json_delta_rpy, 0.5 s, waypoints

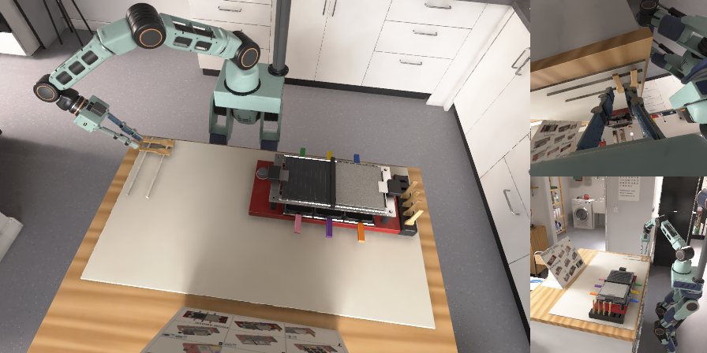R 380 -323 66, 0 71 -71, -100 -1 0, 24. Base. Camera 1040 194 892, -57 -4 -82, -13 99 4

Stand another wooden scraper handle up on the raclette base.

{"arm": {"position": {"x": 0.4, "y": 2.2, "z": -33.3}, "rotation": {"roll": -0.1, "pitch": 0.0, "yaw": 0.0}}}
